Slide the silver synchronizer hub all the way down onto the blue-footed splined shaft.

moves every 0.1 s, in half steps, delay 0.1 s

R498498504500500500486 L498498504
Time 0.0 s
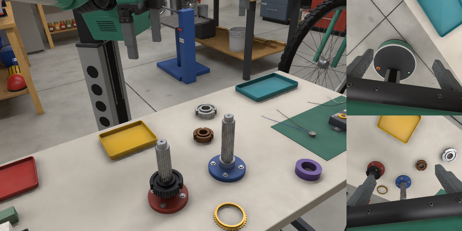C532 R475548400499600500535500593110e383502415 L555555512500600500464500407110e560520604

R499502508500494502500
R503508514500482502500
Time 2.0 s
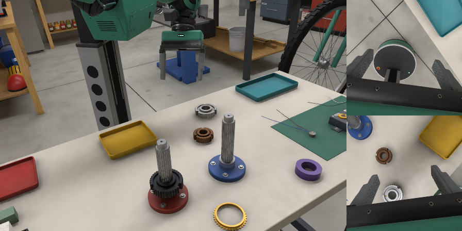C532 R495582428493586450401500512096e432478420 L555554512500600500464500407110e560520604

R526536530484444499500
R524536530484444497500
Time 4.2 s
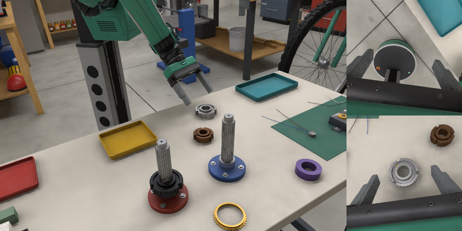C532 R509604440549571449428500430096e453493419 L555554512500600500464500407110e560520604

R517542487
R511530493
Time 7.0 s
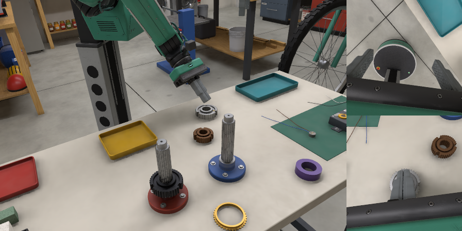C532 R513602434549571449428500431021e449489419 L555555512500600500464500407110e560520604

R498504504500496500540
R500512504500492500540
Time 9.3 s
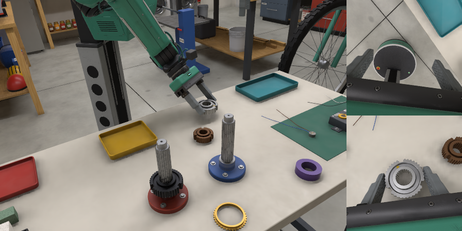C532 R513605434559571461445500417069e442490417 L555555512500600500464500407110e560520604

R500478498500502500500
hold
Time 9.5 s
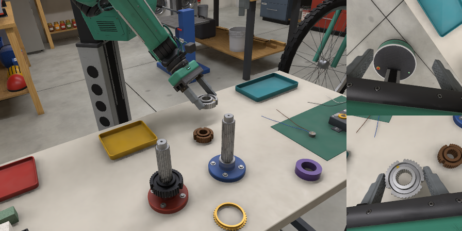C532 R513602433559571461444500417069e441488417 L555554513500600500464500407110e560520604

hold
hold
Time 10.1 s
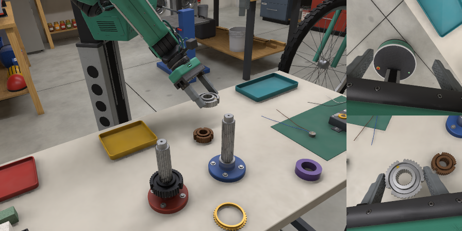C532 R514596425558571459442500419069e435481419 L555555512500600500464500407110e560520604

R503428418500510500500
R503426418498510500500e464450527
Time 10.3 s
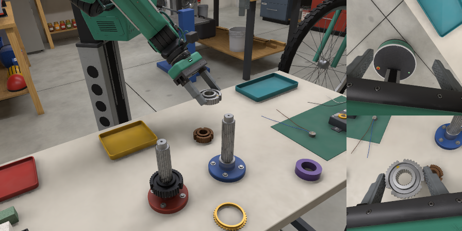C532 R514589416556571457439501421069e430475422 L555555512500600500464500407110e560520604

R503426418498510500500e464460523
R501430416500510500500e472468522
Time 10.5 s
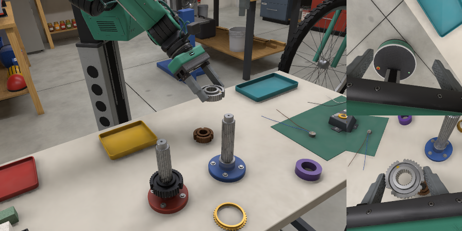C532 R515581406554571455436500423069e425470425 L555555512500600500464500407110e560520604

R503436412498510500500e475482512
R504444408498512500500e487490507
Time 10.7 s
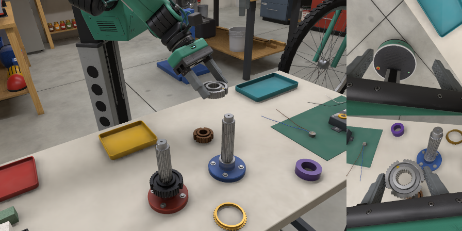C532 R515574396552571453433500425069e421467426 L555555512500600500464500407110e560520604

R502464404500512498500e502502498
R504482404498512498500e515512491
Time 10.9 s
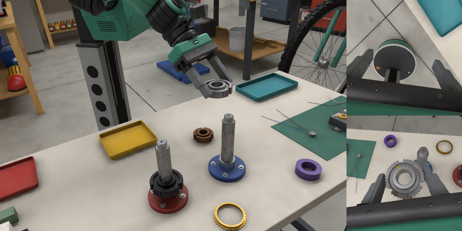C532 R515571385550571451430501429069e421467427 L555554512500600500464500407110e560520604

R503496420498510500500e523518488
R501504444498508500500e525516492
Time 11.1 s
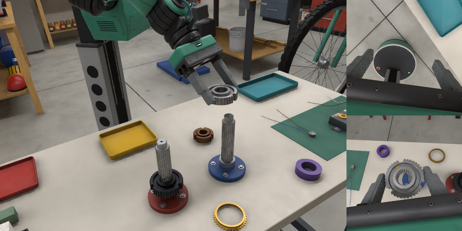C532 R516571376548571449427500431069e423468426 L555555512500600500464500407110e560520604

R498500474e518510496
R496496496e510506497
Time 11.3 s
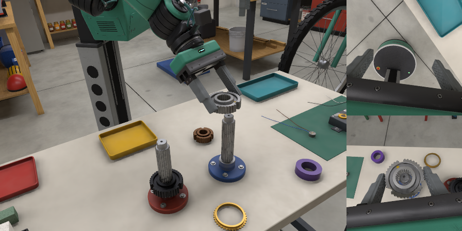C532 R516572372548571448426500433069e424469425 L555555512500600500464500407110e560520604

Re508502499
hold
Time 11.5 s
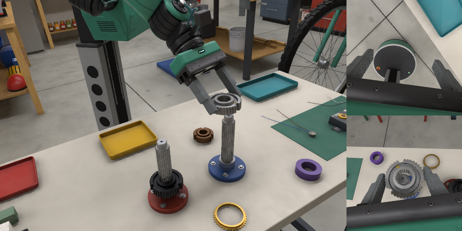C532 R516571372548570447426500433069e424469425 L555554512500600500464500407110e560520604

R500498502
R504504502
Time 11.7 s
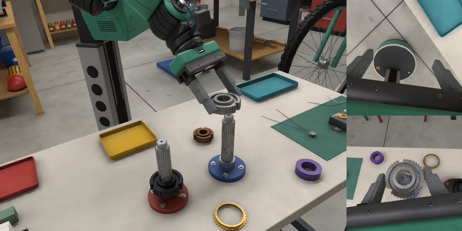C532 R516572372548571447426500433069e424469425 L555555512500600500464500407110e560520604

R508510503500500500500
R510512501
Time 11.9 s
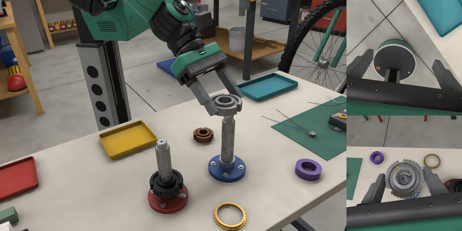C532 R517573372547571448426500433069e425471424 L555555512500600500464500407110e560520604

R512512501
R506518504
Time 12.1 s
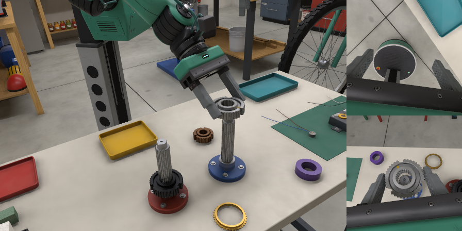C532 R518575371547571448426500433069e427472423 L555555512500600500464500407110e560520604

R499522506
R496520504
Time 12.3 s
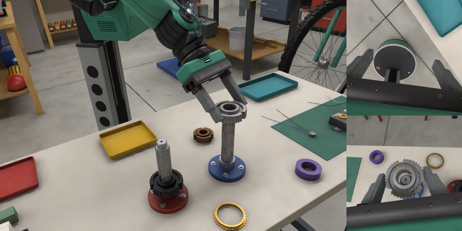C532 R519578372547571448426500433069e427475422 L555555512500600500464500407110e560520604

R498514504
R498506504500502500500
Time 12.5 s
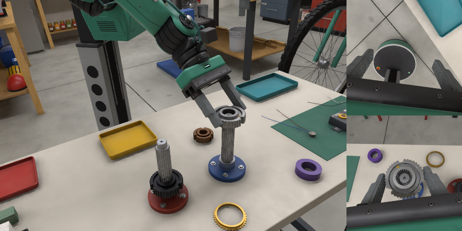C532 R518579371548570447426500433069e426477420 L555555512500600500464500407110e560520604

R498506504
R498508504502502500500
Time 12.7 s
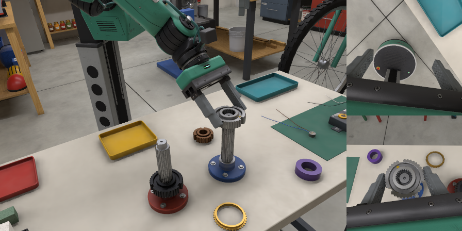C532 R518580371547570446425500434069e426477420 L555554513500600500464500407110e560520604

R498510504502504500500
R498506504500504500500
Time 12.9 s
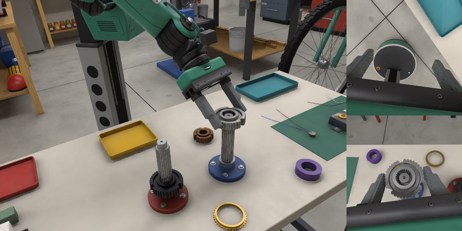C532 R518582371546571446424500435069e427478420 L555555512500600500464500407110e560520604

R498496504500504500500
R498496504500504500500
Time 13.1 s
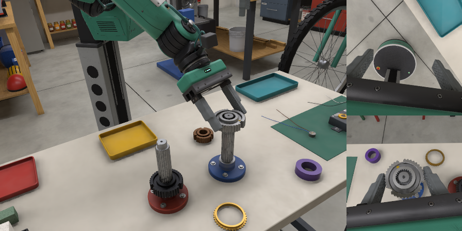C532 R518582371546571446424500435069e427478420 L555555512500600500464500407110e560520604

hold
hold
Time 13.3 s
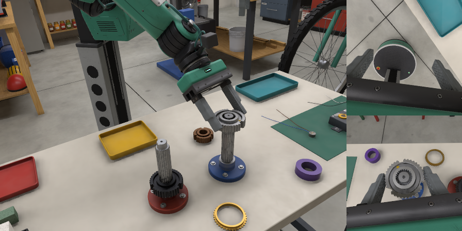C532 R518582371545571446424500435069e428478420 L555555512500600500464500407110e560520604

R498510504500502498500
R498528504500498500500
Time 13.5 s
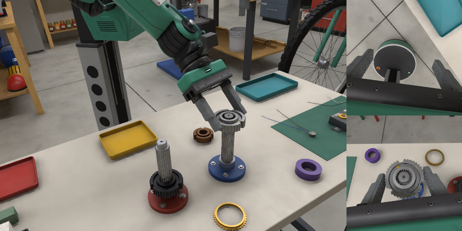C532 R518582371546570446424500435069e427479419 L555555513500600500464500407110e560520604

R498548504
R500558504
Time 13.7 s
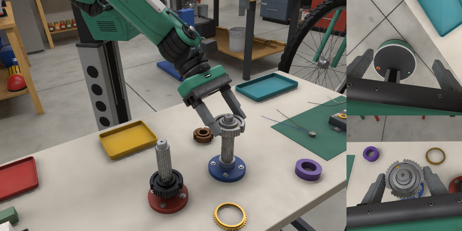C532 R518588371546571446424499435069e428483417 L555555512500600500464500407110e560520604

R500560504
R500560504e504566472
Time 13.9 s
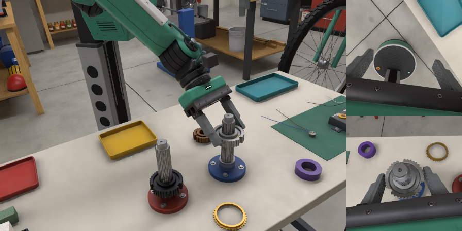C532 R518595371545571446424500435069e429489414 L555555512500600500464500407110e560520604

R498554504e506558478
R498546504
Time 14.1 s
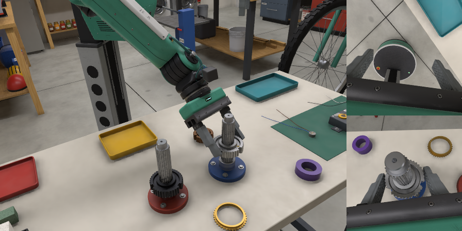C532 R518602371546571446424499435069e428495412 L555555512500600500464500407110e560520604

R498532504
R500516504
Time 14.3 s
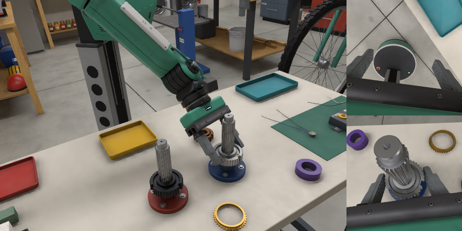C532 R518606371546571446424500435069e429499411 L555555512500600500464500407110e560520604

R498510504
hold
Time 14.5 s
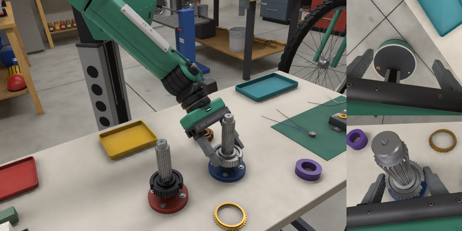C532 R518606371546570446424500435069e429499411 L555554513500600500464500407110e560520604

hold
hold
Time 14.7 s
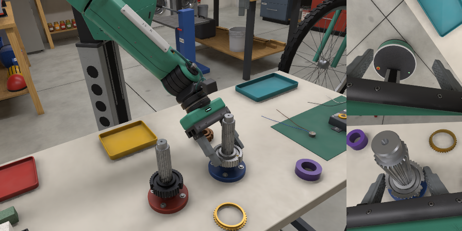C532 R518606371546570446424500435069e429499411 L555555513500600500464500407110e560520604

R498512504502500500527
hold
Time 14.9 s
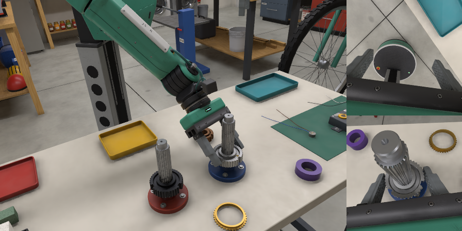C532 R518607372546570446424500435082e429500410 L555555513500600500464500407110e560520604

hold
hold
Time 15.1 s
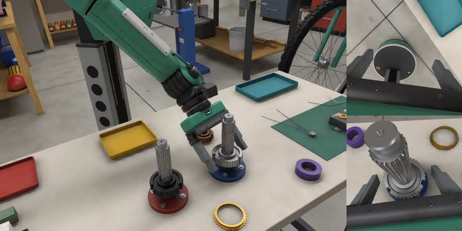C532 R519608371546571446424500435096e430500410 L556555512500600500464500407110e560520604

R496490506
R487480515
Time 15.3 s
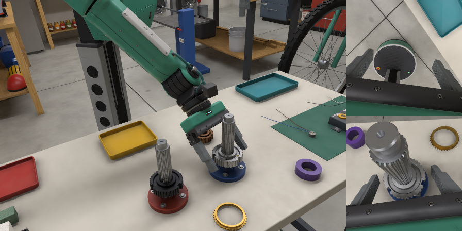C532 R518607372546571446424500435096e429500410 L555555513500600500464500407110e560520604

R476464528
R464446541
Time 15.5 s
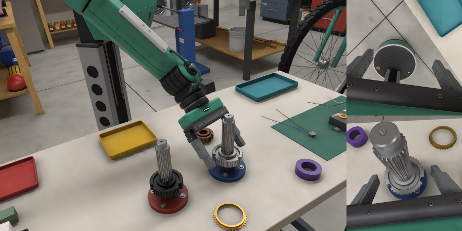C532 R516604374546571446424500435096e425497411 L555555512500600500464500407110e560520604

R456432550
R451426554
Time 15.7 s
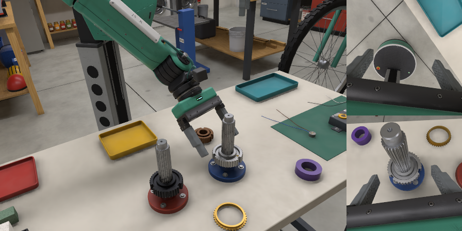C532 R512597379546571446424500435096e419493412 L555555512500600500464500407110e560520604

R453430552
R462442543
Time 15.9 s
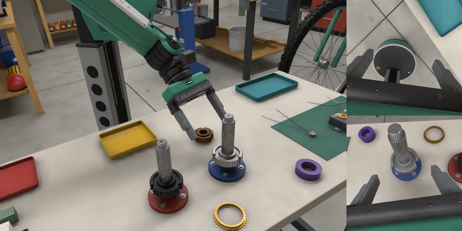C532 R507589385547570446424500435096e412487415 L555554513500600500464500407110e560520604

R471456532
R482476519
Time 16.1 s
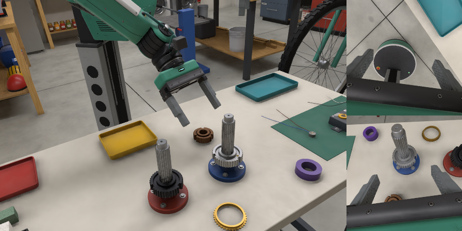C532 R504584389546571446424500435096e409483417 L555555513500600500464500407110e560520604

hold
hold
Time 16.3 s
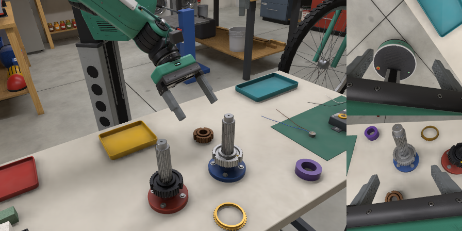C532 R503584390546571446424500435096e408482418 L555555512500600500464500407110e560520604

hold
hold
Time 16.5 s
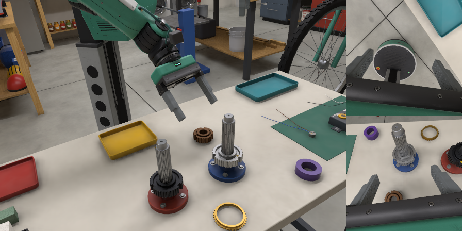C532 R503584389546571446424500435096e408482418 L555555512500600500464500407110e560520604

hold
hold
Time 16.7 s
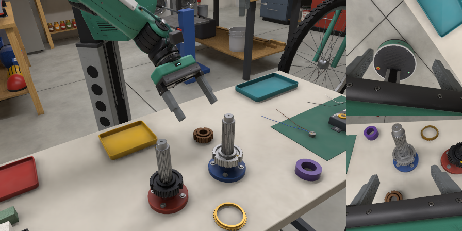C532 R503584389546571446424500435096e408482418 L555555512500600500464500407110e560520604

hold
hold
